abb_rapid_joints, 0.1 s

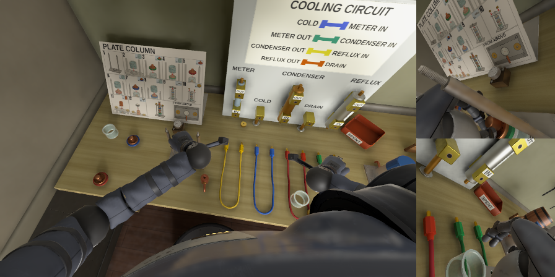R joints -39 50 -8 113 -17 -81 103, 245 -515 61, -7 -30 -95, 45 -86 24, 69, tips 15 5 124, 24 89 125, 6 89 125, -10 40 66, -21 39 60. L joints 29 6 -72 89 -17 -92 80, 470 -20 91, 12 12 -99, -97 -21 -14, 4, tips 14 -35 124, 25 -59 126, 6 -48 125, -10 -43 56, -22 -42 51. Torso joints 858. Base. Head -15 60. Camera 115 -18 753, 49 -13 -86, -27 -96 0
T_ROB_R: MoveAbsJ [-38.8,50.4,-8.2,113.0,-17.3,-80.9,102.8], vmax, fine, tool0;
T_ROB_R: g_MoveTo 69.4;
T_ROB_R: Set_thumb [15.1,4.8,124.4];
T_ROB_R: Set_index [23.5,89.0,125.3];
T_ROB_R: Set_middle [6.0,89.4,125.3];
T_ROB_R: Set_ring [-9.8,40.0,66.0];
T_ROB_R: Set_little [-21.5,39.0,59.9];
T_ROB_L: MoveAbsJ [28.7,5.8,-72.3,89.3,-16.5,-91.9,80.1], vmax, fine, tool0;
T_ROB_L: g_MoveTo 4.1;
T_ROB_L: Set_thumb [14.1,-34.6,123.7];
T_ROB_L: Set_index [24.6,-58.9,125.7];
T_ROB_L: Set_middle [5.7,-48.4,124.8];
T_ROB_L: Set_ring [-9.8,-42.8,55.8];
T_ROB_L: Set_little [-21.9,-42.0,50.6];
Set_torso [858.1];
Set_base [0.0,0.0,0.0];
Set_head [-15.4,59.6];

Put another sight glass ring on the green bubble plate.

T_ROB_R: MoveAbsJ [-36.7,48.9,-10.6,109.7,-18.9,-79.4,103.6], vmax, fine, tool0;
T_ROB_R: g_MoveTo 63.3;
T_ROB_R: Set_thumb [15.1,9.8,124.3];
T_ROB_R: Set_index [23.5,85.0,125.3];
T_ROB_R: Set_middle [6.0,85.4,125.3];
T_ROB_R: Set_ring [-9.6,40.1,66.5];
T_ROB_R: Set_little [-21.0,39.1,60.2];
T_ROB_L: MoveAbsJ [28.5,5.5,-72.6,87.8,-16.8,-91.0,80.5], vmax, fine, tool0;
T_ROB_L: g_MoveTo 0.5;
T_ROB_L: Set_thumb [16.5,-48.4,119.1];
T_ROB_L: Set_index [21.3,-44.8,120.2];
T_ROB_L: Set_middle [5.7,-47.4,123.9];
T_ROB_L: Set_ring [-9.9,-42.1,56.2];
T_ROB_L: Set_little [-21.6,-42.0,50.5];
Set_head [-15.5,59.5];
